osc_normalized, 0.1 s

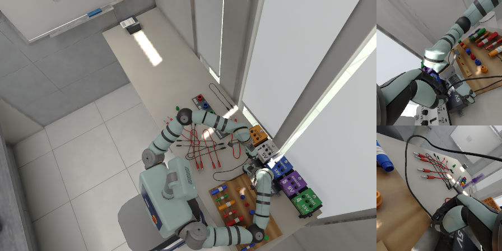R 566 -79 31, 0 0 -100, -10 99 0, 5, tips 13 30 105, 17 47 105, 3 48 105. L 592 -37 197, 0 0 -100, -26 96 0, 6, tips 13 -30 104, 17 -48 105, 4 -49 105. Base. Camera 182 -283 1509, 15 40 -90, 86 -50 -8

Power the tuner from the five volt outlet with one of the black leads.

[0.002, 0.002, 0.000, 0.000, 0.000, 0.000, 1.00, 0.000, 0.000, 0.000, 0.000, 0.000, 0.000, 0.000, 0.000, 0.000, 0.000, 0.000, 0.000, 0.000, 0.000, 0.000, 1.00, 0.000, 0.000, 0.000, 0.000, 0.000, 0.000, 0.000, 0.000, 0.000, 0.000, 0.000, 0.000]
